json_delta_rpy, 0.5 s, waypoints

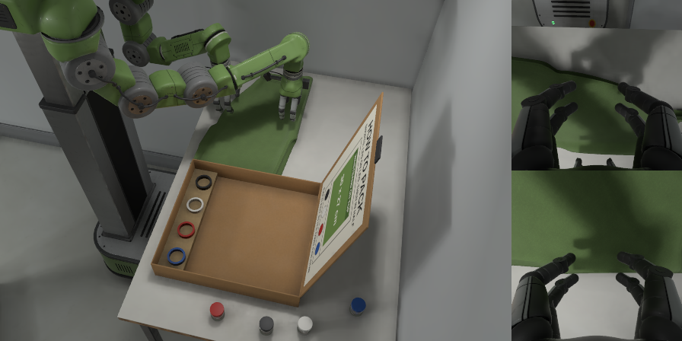R 509 159 69, 0 0 -100, 1 100 0, 60, tips 18 -38 147, 18 38 147, -18 38 146, -18 -38 146. L 301 162 54, 12 0 -99, 1 100 0, 60, tips 18 38 147, 18 -38 147, -18 -38 147, -18 38 147. Base. Camera 655 -944 1220, -14 58 -80, 97 23 0

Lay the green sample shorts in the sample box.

{"right": {"position": {"x": -2.1, "y": 5.0, "z": 0.4}, "rotation": {"roll": -0.5, "pitch": 0.1, "yaw": 0.0}, "thumb": {"thumb_x": 0.0, "thumb_y": 0.2, "thumb_z": 0.0}, "index": {"index_x": 0.0, "index_y": 0.1, "index_z": 0.0}, "middle": {"middle_x": 0.0, "middle_y": 0.3, "middle_z": 0.0}, "ring": {"ring_x": 0.0, "ring_y": -0.1, "ring_z": 0.0}}, "left": {"position": {"x": -1.8, "y": 4.1, "z": -0.1}, "rotation": {"roll": -0.1, "pitch": 0.0, "yaw": -0.2}, "thumb": {"thumb_x": 0.0, "thumb_y": 0.2, "thumb_z": 0.0}, "index": {"index_x": 0.0, "index_y": -0.3, "index_z": 0.0}, "middle": {"middle_x": 0.0, "middle_y": -0.7, "middle_z": 0.0}, "ring": {"ring_x": 0.0, "ring_y": 0.3, "ring_z": 0.0}}, "base": {"forward": 14.5, "left": -30.3, "turn_left": 0.0}}
